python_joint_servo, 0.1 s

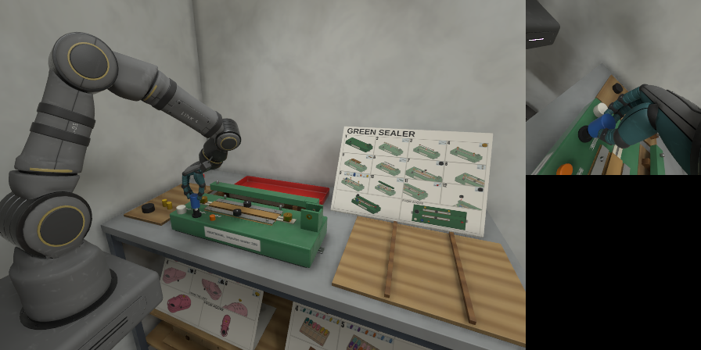R joints 2 19 -19 109 45 76 -130, 407 -6 126, -2 6 -100, 2 100 6, 18, tips 12 24 104, 20 55 106, 5 53 105. Torso joints 557. Base. Camera -125 -499 437, 84 43 -34, 44 -90 -3
arm.servo_j([0.040, 0.330, -0.330, 1.902, 0.785, 1.333, -2.268])
arm.gripper.move(0.018)
arm.move_thumb(0.012, 0.024, 0.104)
arm.move_index(0.020, 0.055, 0.106)
arm.move_middle(0.005, 0.053, 0.105)
torso.move(0.557)
base.move(0.000, 0.000, 0.000)

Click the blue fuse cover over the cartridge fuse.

arm.servo_j([0.031, 0.346, -0.343, 1.911, 0.797, 1.321, -2.289])
arm.gripper.move(0.003)
arm.move_thumb(0.013, 0.038, 0.101)
arm.move_index(0.019, 0.047, 0.104)
arm.move_middle(0.005, 0.049, 0.103)
base.move(0.000, 0.000, 0.001)
